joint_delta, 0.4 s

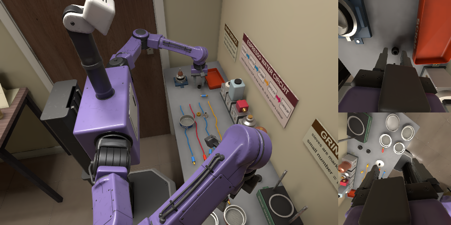R joints 159 75 49 109 -10 -144 138, 399 -381 322, 0 0 -100, -77 -64 0, 94. L joints 93 75 74 100 -64 -93 132, 482 408 35, 0 0 -100, 98 -19 0, 38. Torso joints 723. Base. Camera 259 -596 888, 1 68 -73, 99 -11 -9

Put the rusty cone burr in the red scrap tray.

R500500500500500500501500 L615600527569616314552505 B500500500
